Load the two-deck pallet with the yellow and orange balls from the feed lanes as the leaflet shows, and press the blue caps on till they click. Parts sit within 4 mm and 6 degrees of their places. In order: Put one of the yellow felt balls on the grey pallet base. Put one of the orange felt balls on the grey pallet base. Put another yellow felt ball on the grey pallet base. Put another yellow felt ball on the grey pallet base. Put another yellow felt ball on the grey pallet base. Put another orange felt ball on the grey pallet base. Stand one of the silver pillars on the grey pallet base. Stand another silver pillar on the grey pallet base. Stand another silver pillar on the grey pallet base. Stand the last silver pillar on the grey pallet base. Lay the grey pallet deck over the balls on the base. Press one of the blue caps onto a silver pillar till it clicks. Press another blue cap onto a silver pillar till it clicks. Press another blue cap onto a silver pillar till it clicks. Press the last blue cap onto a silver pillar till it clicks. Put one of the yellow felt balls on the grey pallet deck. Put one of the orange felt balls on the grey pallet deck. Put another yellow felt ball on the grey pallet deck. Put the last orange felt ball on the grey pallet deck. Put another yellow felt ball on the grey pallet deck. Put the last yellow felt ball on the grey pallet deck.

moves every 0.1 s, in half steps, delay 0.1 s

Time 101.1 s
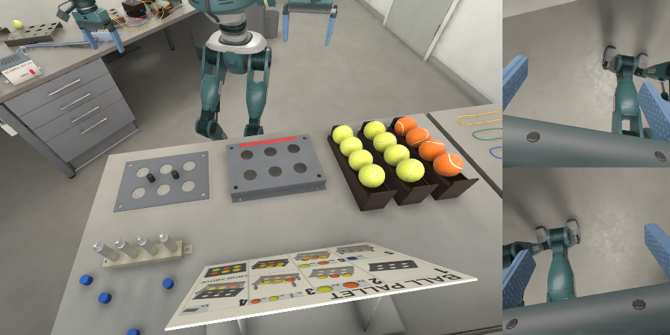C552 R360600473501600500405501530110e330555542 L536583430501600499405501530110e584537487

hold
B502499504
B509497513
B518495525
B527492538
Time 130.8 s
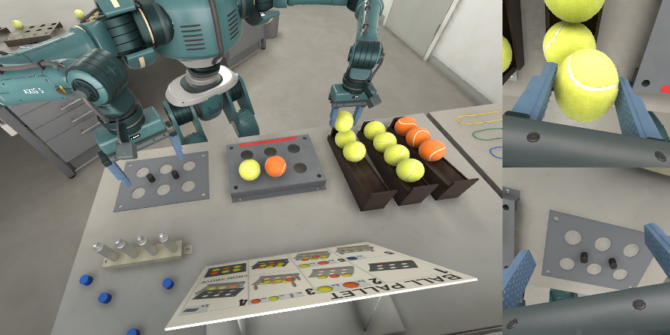C552 R443600329501600501418501443110e370555347 L563628390501600499400501499057e580564462

L421494438500538500500
L421504438500538500490
L421510438500540500500
L426526442498538501500
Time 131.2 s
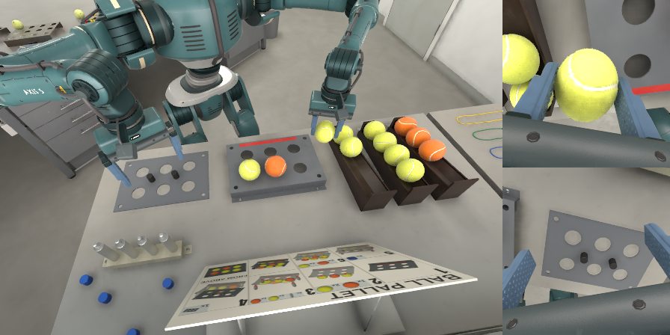C552 R443600329501600501418501443110e370556347 L546627376501600500404500528055e574564445

L434546451498534501500e460518438
L461538471500522500504e473512460
Re498496501
hold
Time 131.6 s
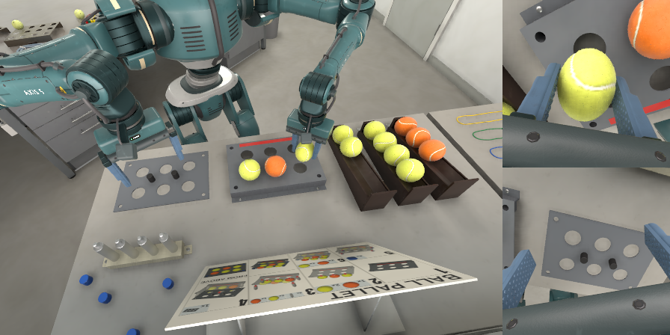C552 R443600329501600501418501443110e370556347 L532634366501600501414500550055e566568431

hold
hold
hold
L500500500
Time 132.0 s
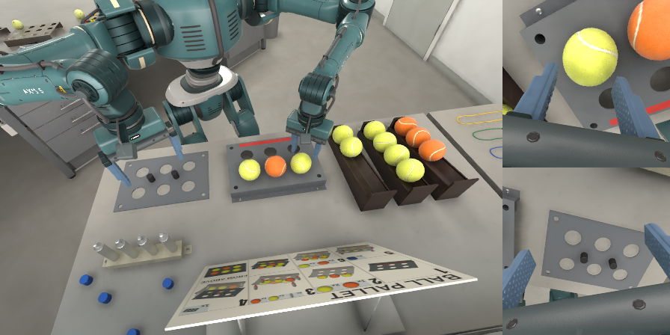C552 R443600329501600501418501443110e370555347 L533634366500600500414500551055e566567432

L500500500500500500525
hold
hold
hold
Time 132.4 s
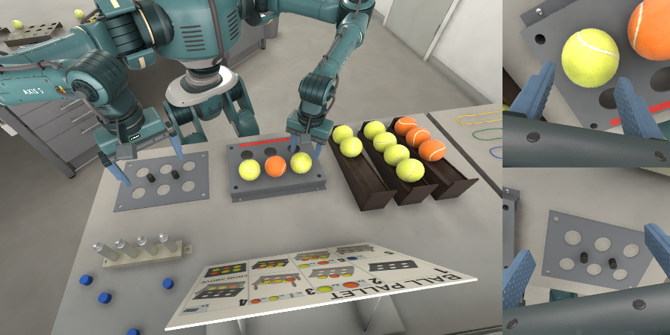C552 R443600329501600501418501443110e370555347 L533634366500600500414500550064e566567432

hold
hold
hold
L496508498500502500500
L494520495500504500500
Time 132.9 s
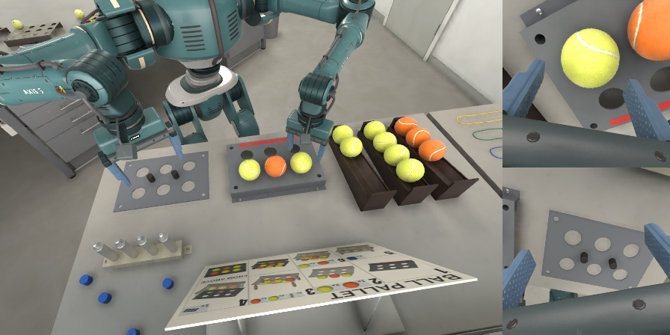C552 R443600329501600501418501443110e370555347 L533634366500600500414500551080e566567432

L494534495500504500500
L495544496500504500500
L496542498
L499532498
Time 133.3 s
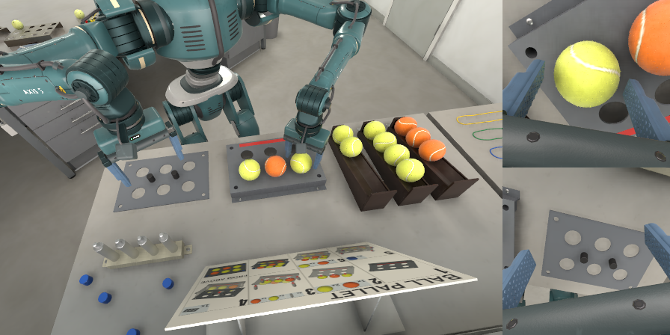C552 R443600329501600501418501443110e370555347 L531642365500600500415500553080e565571430

L500516500
hold
L500502500
L500500500500500500475
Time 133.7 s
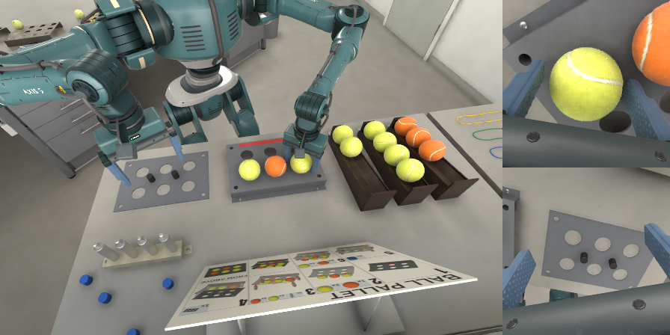C552 R443600329501600501418501443110e370555347 L531645365500600500415500553080e564573430

hold
hold
hold
hold
hold
